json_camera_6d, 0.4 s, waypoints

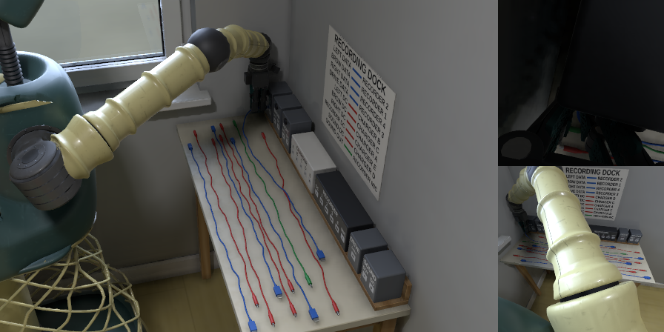R 32 -220 2150, -1 81 59, 26 57 -78, 11. Base. Camera 1904, 0 -81 -59
{"arm": {"position": [0.032, -0.220, 2.150], "rotation": [0.966, -0.143, 0.215, 0.258, 0.568, -0.782], "gripper": 0.011}, "base": [0.000, 0.000, 0.000]}

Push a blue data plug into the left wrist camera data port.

{"arm": {"position": [0.031, -0.220, 2.150], "rotation": [0.965, -0.154, 0.212, 0.262, 0.568, -0.780], "gripper": 0.021}, "base": [0.000, 0.000, -0.001]}
